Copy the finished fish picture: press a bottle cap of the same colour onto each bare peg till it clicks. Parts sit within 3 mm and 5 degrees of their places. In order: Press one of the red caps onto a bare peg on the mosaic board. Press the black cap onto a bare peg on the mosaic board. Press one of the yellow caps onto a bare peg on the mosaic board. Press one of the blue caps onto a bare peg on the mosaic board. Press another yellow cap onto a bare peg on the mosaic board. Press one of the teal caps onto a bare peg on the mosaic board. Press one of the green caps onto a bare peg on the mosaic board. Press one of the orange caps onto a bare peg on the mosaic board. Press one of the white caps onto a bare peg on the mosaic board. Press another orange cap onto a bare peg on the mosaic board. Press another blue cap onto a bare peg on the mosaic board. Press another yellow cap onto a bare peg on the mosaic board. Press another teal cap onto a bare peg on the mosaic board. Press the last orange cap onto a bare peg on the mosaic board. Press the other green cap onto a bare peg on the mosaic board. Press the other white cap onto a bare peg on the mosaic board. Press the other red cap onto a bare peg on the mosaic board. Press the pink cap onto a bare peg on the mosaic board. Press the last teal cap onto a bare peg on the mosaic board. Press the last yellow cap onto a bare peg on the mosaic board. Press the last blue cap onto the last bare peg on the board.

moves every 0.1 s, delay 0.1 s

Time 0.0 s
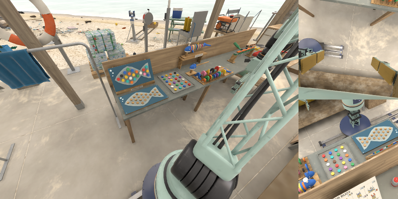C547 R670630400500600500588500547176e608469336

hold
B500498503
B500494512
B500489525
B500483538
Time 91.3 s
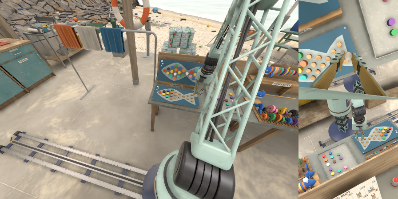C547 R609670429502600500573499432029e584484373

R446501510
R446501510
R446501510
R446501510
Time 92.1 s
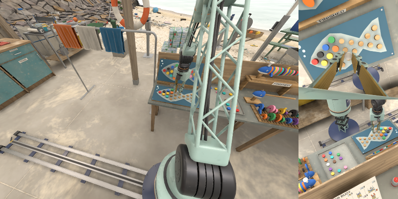C547 R565670437502600500573498432029e555483379

R481515504
R493510502
R498505501
hold
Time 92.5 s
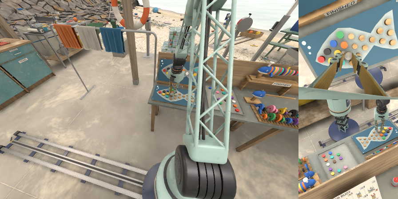C547 R555675439501600499573499432029e550487383

hold
R501505500
R501510500
R501511501
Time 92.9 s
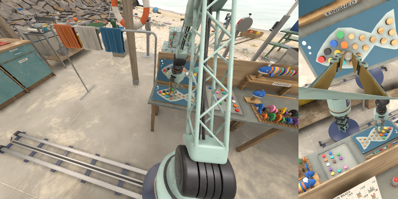C547 R555676439500600500573500432029e550487384

R500508501
R500507501
R500509500
R500510500
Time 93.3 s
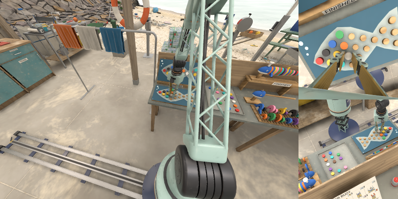C547 R555680439500600500573500432030e551490386

R500510500
R500511501
hold
hold
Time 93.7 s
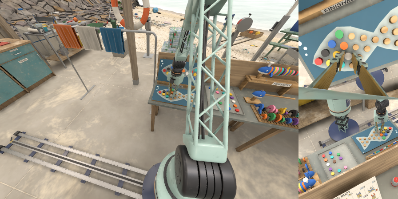C547 R555681439500600499573500432030e551491388

hold
R500503500
R500498500
hold
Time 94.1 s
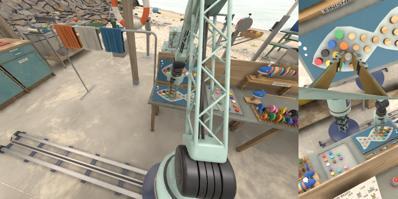C547 R555682439500600500573500432030e551491387

hold
hold
R500498500500500500510
R500498500500500500505
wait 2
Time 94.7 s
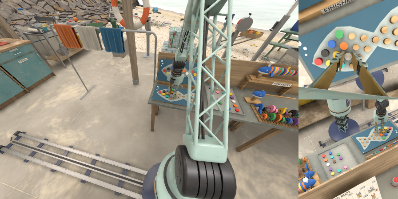C547 R555682439500600500573500432030e551491387

hold
R500500500
R500495500
R500486500
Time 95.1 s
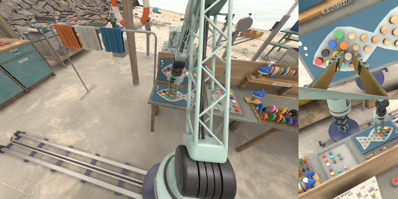C547 R555681439500600500573500432035e551491387

R507479498500500500511
R518475496
R533479493
R546487490
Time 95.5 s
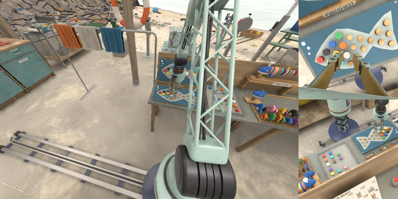C547 R559673438500600500573500432045e552485382

R554494489
R557499488
R557500487
R557501487
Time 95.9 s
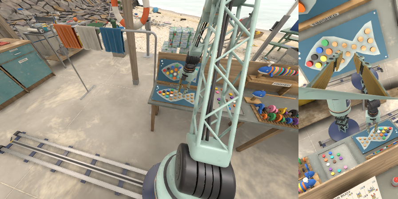C547 R579670434499600500573501432046e566483377

R557500488
R556500488
R556501488
R557501488
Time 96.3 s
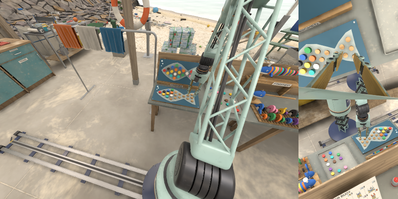C547 R603670429498600500573501432046e582484373

R557501488
R557500488
R557500488
R557500488
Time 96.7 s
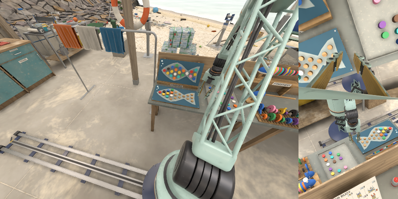C547 R627670424498600500573501432046e597486368

R557501487
R557501488
R557500488
R556500488
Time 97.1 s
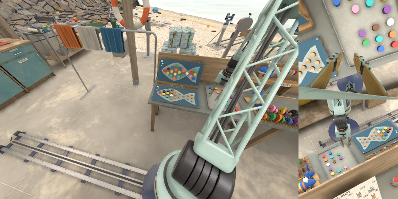C547 R650670419498600500573501432046e611490363

R556500488
R557501489
R557501488
R557502488
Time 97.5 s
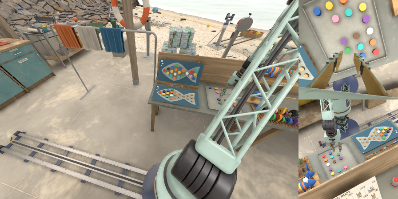C547 R674670414498600500573501432046e624495358

R555506489
R550511490
R538517492
R523519495
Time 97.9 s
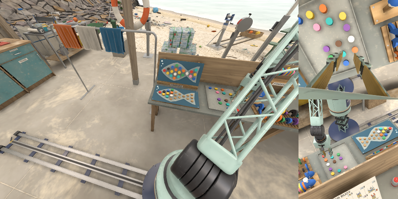C547 R697672409498600500573501432046e637503354

R511516498
R503509500
hold
hold
